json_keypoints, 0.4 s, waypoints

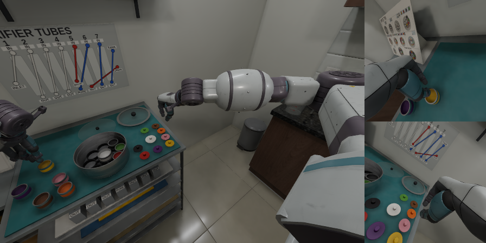R 693 -359 1000, 24 0 -97, 97 -2 24, 3, tips 21 41 153, 24 75 155, 8 54 93. L 872 184 932, -7 -8 -99, -65 -75 11, 4, tips 21 -41 154, 24 -75 155, 9 -54 93. Base. Camera 197 -56 1419, 60 -50 -62, -64 -77 0
{"right": {"points": [664.5, -359.2, 1116.5, 682.1, -359.2, 997.2, 704.7, -359.6, 1002.8], "thumb": [21.2, 40.9, 153.4], "index": [24.1, 75.1, 155.5], "middle": [8.4, 54.1, 92.8]}, "left": {"points": [880.5, 193.5, 1050.8, 864.1, 174.9, 932.8, 879.5, 192.6, 930.3], "thumb": [21.1, -40.9, 153.5], "index": [24.0, -75.5, 155.3], "middle": [8.7, -54.3, 92.9]}, "base": [0.0, 0.0, 0.000]}

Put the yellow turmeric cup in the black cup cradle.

{"right": {"points": [664.3, -358.9, 1116.5, 682.0, -358.8, 997.2, 704.4, -359.3, 1002.8], "thumb": [21.5, 41.1, 153.4], "index": [24.1, 75.9, 155.5], "middle": [8.4, 53.8, 92.2]}, "left": {"points": [878.6, 193.4, 1021.5, 862.4, 174.7, 903.5, 877.8, 192.5, 900.9], "thumb": [21.3, -40.5, 153.8], "index": [23.9, -75.7, 155.1], "middle": [8.0, -54.5, 93.3]}, "base": [0.0, 0.2, 0.000]}
